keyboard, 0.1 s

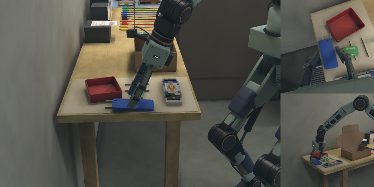R -25 486 970, -42 91 0, -1 0 100, 70. Camera 524, 0 44 90, 100 1 0

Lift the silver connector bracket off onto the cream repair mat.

> d2 r5 w1 k4 e7 l1 x28
